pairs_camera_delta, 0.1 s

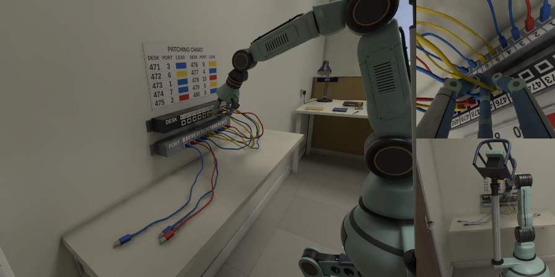R 39 -97 888, -36 71 61, -89 -45 -1, 0, tips 0 -10 147, 5 1 142, -6 2 146. Base. Camera 413, -6 -94 -33

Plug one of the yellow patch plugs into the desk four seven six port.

position x=-5 y=+1 z=+5 rotation rx=+0.2 ry=-0.4 rz=+0.1 grip=+6 thumb thumb_x=+0 thumb_y=+2 thumb_z=-1 index index_x=-7 index_y=-2 index_z=-3 middle middle_x=-1 middle_y=+19 middle_z=+4 | base forward=+0 left=+0 turn_left=+0.0
